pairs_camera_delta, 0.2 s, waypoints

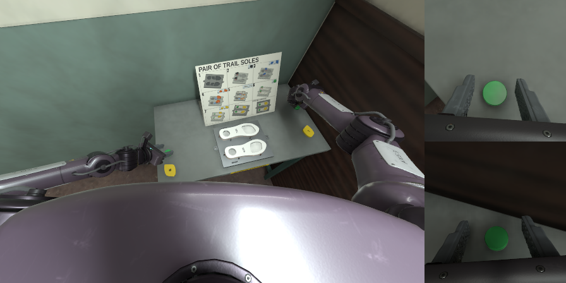R 509 -227 811, 61 -8 79, 58 72 -37, 65. L -223 39 685, 36 -11 93, 82 51 -26, 50. Base. Camera 1533, 0 -45 -89

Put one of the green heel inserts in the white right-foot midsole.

R: position x=+0 y=+0 z=+0 grip=-14 | L: position x=+0 y=+7 z=+11 rotation rx=-0.1 ry=+0.1 rz=+0.0 | base forward=+0 left=+0 turn_left=+0.0
